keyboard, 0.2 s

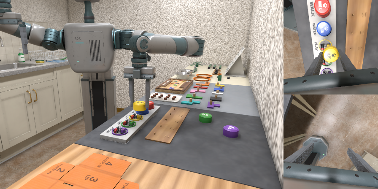R -601 71 975, 0 100 0, -100 0 0, 128. L -10 294 879, 0 100 -1, 96 0 -28, 56. Base. Camera 387, 0 27 96, 100 0 0

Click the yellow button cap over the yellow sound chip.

L> a8 f8 w11 e1 x10
